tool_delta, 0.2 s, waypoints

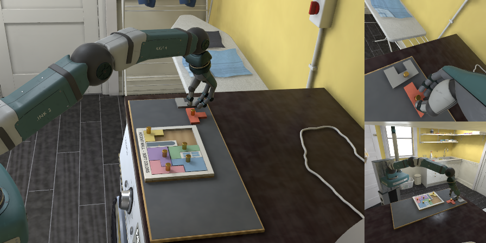R 77 706 1237, -35 93 -8, 81 34 47, 19, tips 15 30 124, 24 64 125, 6 64 125. Base. Camera 1809, 3 53 85, 100 -5 0

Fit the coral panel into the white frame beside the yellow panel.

R500502506500500500499t500500500i500499500m500500500 B500500500
